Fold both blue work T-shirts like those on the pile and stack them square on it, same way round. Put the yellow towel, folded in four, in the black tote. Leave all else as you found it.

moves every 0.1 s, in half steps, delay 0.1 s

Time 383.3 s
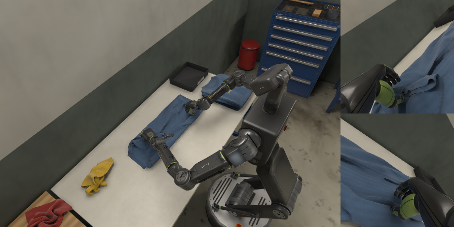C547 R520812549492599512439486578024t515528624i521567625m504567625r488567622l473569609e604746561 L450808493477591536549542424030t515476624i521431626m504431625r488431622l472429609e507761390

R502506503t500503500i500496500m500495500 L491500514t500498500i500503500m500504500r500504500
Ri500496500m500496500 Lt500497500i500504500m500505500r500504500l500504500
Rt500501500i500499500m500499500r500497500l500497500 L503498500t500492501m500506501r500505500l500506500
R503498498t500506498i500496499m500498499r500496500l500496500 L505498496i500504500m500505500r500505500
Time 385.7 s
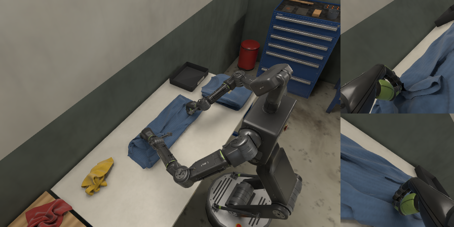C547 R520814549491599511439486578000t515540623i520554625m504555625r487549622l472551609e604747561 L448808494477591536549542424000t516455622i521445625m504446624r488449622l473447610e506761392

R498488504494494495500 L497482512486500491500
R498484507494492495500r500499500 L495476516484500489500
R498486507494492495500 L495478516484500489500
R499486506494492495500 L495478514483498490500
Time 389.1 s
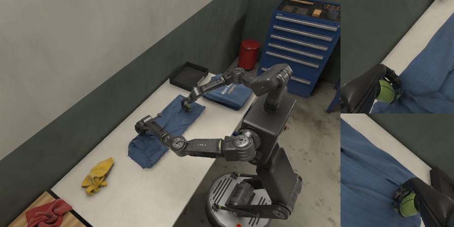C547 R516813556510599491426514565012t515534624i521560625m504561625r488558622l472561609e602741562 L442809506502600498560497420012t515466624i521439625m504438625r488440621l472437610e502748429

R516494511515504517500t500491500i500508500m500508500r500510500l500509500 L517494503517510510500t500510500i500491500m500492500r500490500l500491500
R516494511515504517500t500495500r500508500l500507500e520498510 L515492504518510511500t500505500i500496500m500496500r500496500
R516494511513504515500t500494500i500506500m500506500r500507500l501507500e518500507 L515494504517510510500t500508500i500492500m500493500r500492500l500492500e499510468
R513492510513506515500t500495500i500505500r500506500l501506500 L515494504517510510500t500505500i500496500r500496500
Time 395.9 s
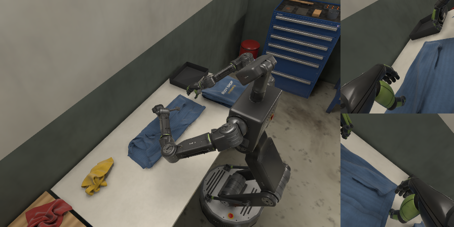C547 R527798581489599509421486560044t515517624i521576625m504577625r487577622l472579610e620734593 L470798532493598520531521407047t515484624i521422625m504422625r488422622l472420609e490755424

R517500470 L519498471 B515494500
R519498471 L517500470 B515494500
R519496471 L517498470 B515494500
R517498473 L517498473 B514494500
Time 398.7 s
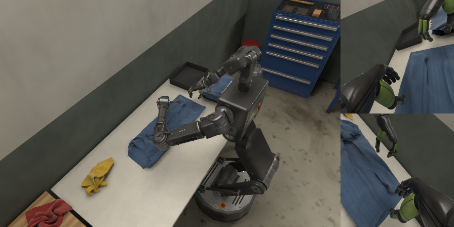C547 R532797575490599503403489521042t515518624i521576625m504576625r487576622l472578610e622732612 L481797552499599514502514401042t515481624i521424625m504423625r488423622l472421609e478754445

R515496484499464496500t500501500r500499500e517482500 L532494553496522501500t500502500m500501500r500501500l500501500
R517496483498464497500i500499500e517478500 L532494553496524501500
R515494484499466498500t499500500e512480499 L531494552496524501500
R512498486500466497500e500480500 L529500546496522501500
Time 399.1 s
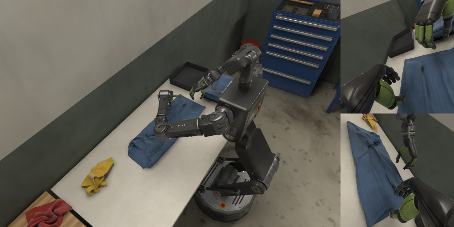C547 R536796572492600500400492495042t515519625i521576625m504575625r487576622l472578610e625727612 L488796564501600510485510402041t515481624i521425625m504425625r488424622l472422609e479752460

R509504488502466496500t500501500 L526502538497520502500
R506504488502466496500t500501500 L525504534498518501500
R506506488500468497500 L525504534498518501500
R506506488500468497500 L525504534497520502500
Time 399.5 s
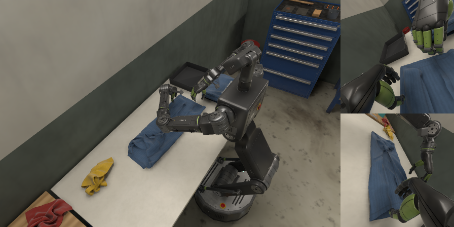C547 R538797569495600499405495470041t515519624i521575625m504575625r487575622l472578610e625723612 L493797574502600507470507405041t515481624i521425625m504425625r488424622l472422609e482751473

R507506490502466496500m500499500l500499500 L526504535497520502500
R507504490503466498500e483498500 L526506535498518501500
R506504488502466499500e494514502 L525506534498518501500
R508506487500466497500 L525506534497518502500
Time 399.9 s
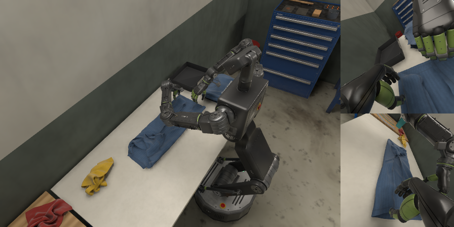C547 R539799568497600499415497448040t515519624i521575625m504575625r487575622l472577610e622720612 L499799582502600504456504410041t515481624i521425625m504425625r488424622l472422609e488751484

R508506487500466497500t500501500r500499500 L525504534497520502500
R506506488502466496500t500501500i500499500 L525506534497520502500e544478562
R504508489503468498500t500500499 L525508534497518502500e548472562
R506530491502480499500t500499500 L519530523498510501500e544484550
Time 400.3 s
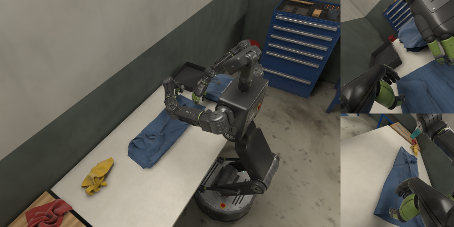C547 R541800566499600499431499428039t515520625i521575625m504574625r487575622l472577610e619722613 L504801590501600501443501418041t515481624i521425625m504425625r488424622l472422609e496748497

R504550495t500499500 L514550512e539504533
R501538494 L505536504
hold
hold
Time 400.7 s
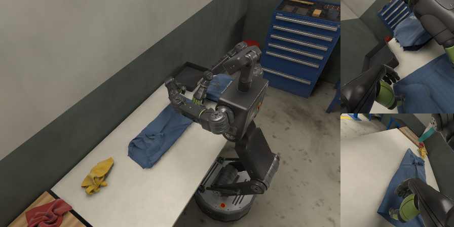C547 R542808565500600500437500422040t515519624i521574625m504574625r487575622l472577610e615726613 L507809594500600500440500420041t515481624i521425625m504425625r488424622l472422609e503747504

hold
hold
R502498499
R502504499 L502506499
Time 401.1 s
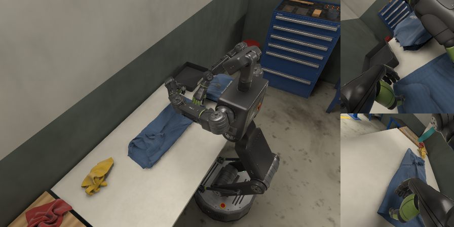C547 R541808565500600500437500422040t515519624i521574625m504574625r487575622l472577610e615726613 L507808594500600500440500420041t515481624i521425625m504425625r488424622l472422609e503747504

R503518498 L502518499
R503528498 L503528500
R503530498 L501530502
R503522498 L503520500
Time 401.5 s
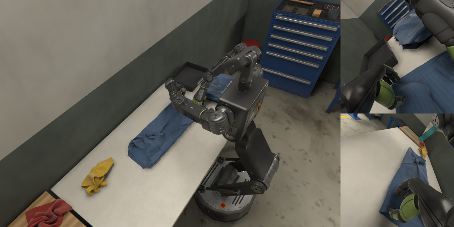C547 R542812565500600500437500422040t515519624i521574625m504574625r487575622l472577610e615728613 L507812595500600500440500420041t515481624i521425625m504425625r488424622l472422609e506748506

L503508498
R500500497500500500500
hold
hold
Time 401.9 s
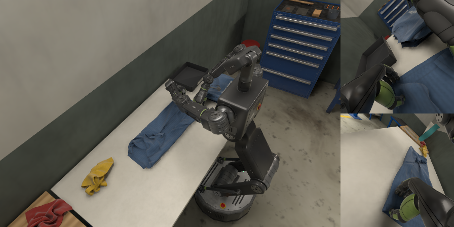C547 R542815565500600500437500422040t515519624i521574625m504574625r487575622l472577610e614729612 L507815595500600500440500420042t515481624i521425625m504425625r488424622l472422609e510749508

hold
hold
L501496494
hold
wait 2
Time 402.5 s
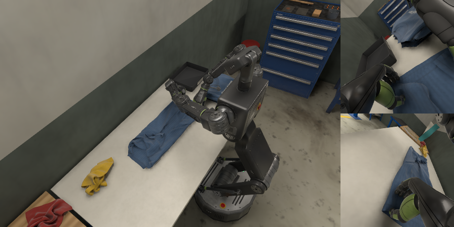C547 R542815565500600500437500422040t515519624i521574625m504574625r487575622l472577610e614730612 L507815595500600500440500420042t515481624i521425625m504425625r488424622l472422609e510749508

L501498494
R500500497 L501500494
R500502497 L502502496
R500504497 L502504496
R500504497 L504502495
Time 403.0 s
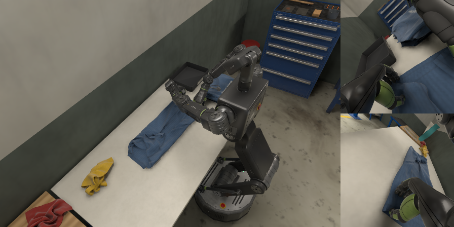C547 R542816565500600500437500422040t515519624i521574625m504574625r487575622l472577610e614730612 L507816595500600500440500420042t515481624i521425625m504425625r488424622l472422609e510749508

R500502497 L501502494
R499500496 L501502494
R500500497 L502504496
R500502497
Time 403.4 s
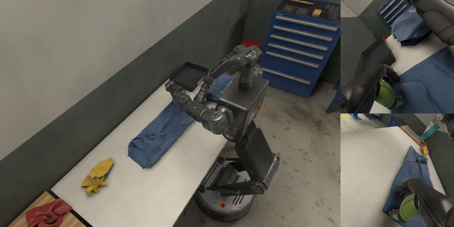C547 R542817565500600500437500422040t515519624i521574625m504574625r487575622l472577610e614730612 L507817595500600500440500420041t515481624i521425625m504425625r488424622l472422609e512749509

Ri500501500
hold
R500502497t500501500 L501502494
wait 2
Ri501502501
Rm500501501
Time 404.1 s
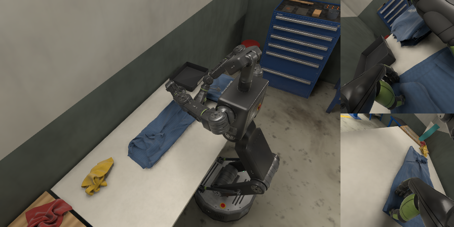C547 R542817565500600500437500422039t515520624i521573625m504574625r487575622l472577610e613731612 L507817595500600500440500420042t515482624i521425625m504425625r488424622l472422609e513749510

Ri500501501r500496500l500496500 Lr500504500l500504500
R500502497t500507499i500497500m500499500r500494500l500494500 L500502493t500494500i500503500m500501500r500506500l500506500
R499502496t501514497i500494498m500497499l500494500 L498502491t501487498i500507499m500503499
R498502494t501518496i500491498m500495499r500496500 L498502491t501482496i500509498m500505499
Rt501514497i500492498m500495499l500497500 L500502493t501484496i500508498m500505499r500503500l500503500
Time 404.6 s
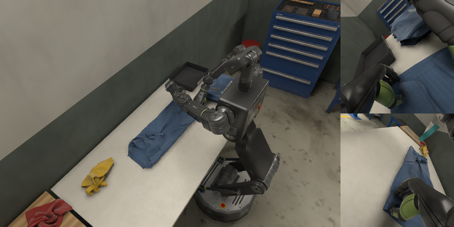C547 R542817565500600500437499422027t516528623i521570625m504572624r488569622l472571610e613731612 L506817595500600500440500420033t515476624i521430625m504427625r488430622l472428609e512749509

R499500496t501509498i500494499r500497500l500497500 L500500493t501488497i500506499m500505499r500503500l500503500
R499502496t500505499i500495499m500496500r500497500l500496500 Lt501493499i500504500m500504500r500504500l500504500
R498502494i500496500r500497500 L500500493i500504500m500504500r500503500l500503500
Rt500503500i500496500m500496500r500497500l501497500 L500500493t500495499i500504500m500504500r500504500l500504500
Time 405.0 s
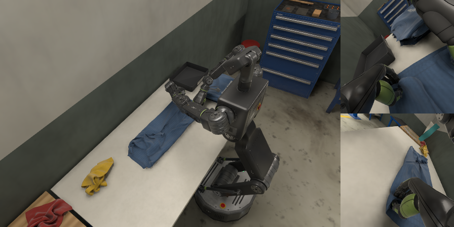C547 R541817564500600499437499422010t516539620i521563623m504567624r488565622l472567610e612731612 L506818594500600500440500420015t516464621i521437624m504432624r488433622l472431609e510750508

R499500496t500504500i500496500r500497500l501497500 L500500493t500494499i500504500m500504500l501504500
R499502496t500504499i500496499m500497500r500497500 L500502493i500505499m500504500r500504500l501504500
R499502496t500505499i499496499m500497500r500497500l500497500 L498502491t501494499m500504500
R499502496i499496499m500496500r500497500l500497500 Lt501493498i499505498m500504499r500503500l500503500
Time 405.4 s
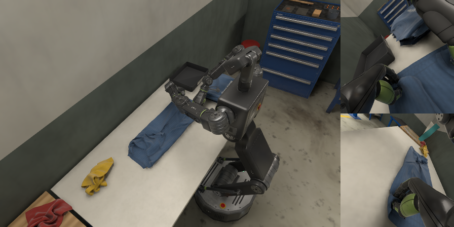C547 R541817563500600500437499422005t516541621i521560623m504564624r488562622l473564610e612731612 L506818594500600500440500420009t516461621i521439624m504436624r488437622l473436609e510750507

R499502496t501505499 L497502492i499505499m500504499r500503500
R499502496i500496500m500497500r500498500l500498500 L498502491l500502500
R499502496t501506498 L498502491
R498502494i500495499m500497500r500498500l500498500 L497502492t501494499i500505499m500502500r500501500l500502500
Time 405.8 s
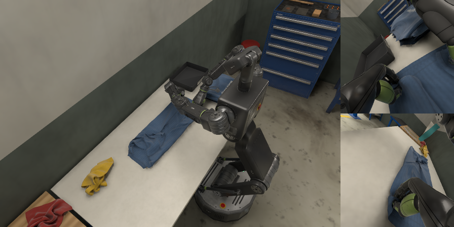C547 R540817563500600500437499422003t516542621i520558624m504561624r488559622l473561610e611731612 L505818593500600500440500420005t516459621i520441624m504439624r488441622l473438609e508751506

Rt501507498m500497500r500498500 L497502492m500502500r500501500
Ri500495499l500498500 Lm500503500r500502500
Rm500497500r500499500 Lt501493498i500506499m500504499r500502500l500502500
Rt501508497r500499500l500498500 L498504494r500502500
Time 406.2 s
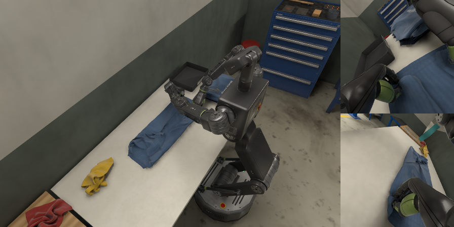C547 R540817563500600500437500422002t516541622i521557624m504560624r488557622l473559610e610731612 L505818593500600500440501420003t516458621i521441624m504439625r488442622l473440609e508751506

R500502497t501509497i500495498m500497499r500498500 Lt501493497i500507498m500504499r500502500l500502500
Ri500494498m500497499 Lt501492497i500507498r500502500
Ll500501500
Rl500499500 Li500507498
Rm500497499 L500502493m500503499l500501500
